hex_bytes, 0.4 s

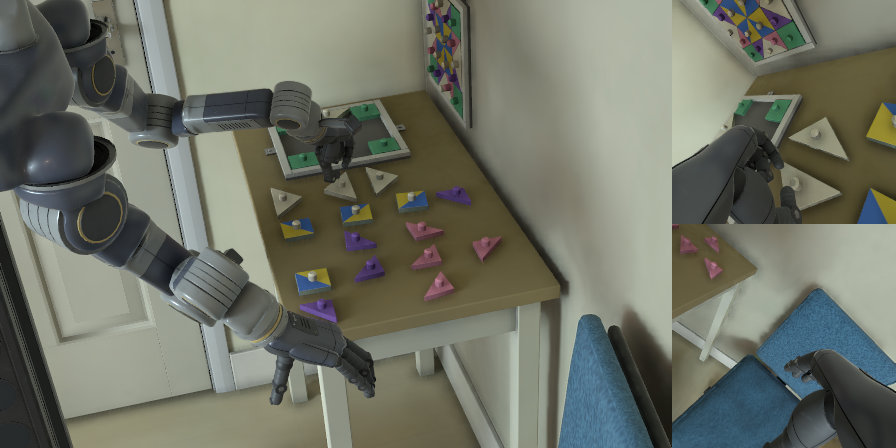R -103 909 1028, 0 100 0, 98 0 21, 96, tips 15 -12 123, 21 106 124, 4 106 125, -13 107 122, -28 104 102. L -79 967 1688, 2 100 4, -43 5 -90, 12, tips 18 -28 106, 18 -66 108, 6 -43 74, -10 -40 66, -21 -39 60. Base. Camera 1001, -5 54 84, 100 9 0

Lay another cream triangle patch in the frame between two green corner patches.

800800800800800800000800800800800800800800800800800800800800800800803808812800800800DF8800800800800800800800800800800800800800800800800800800
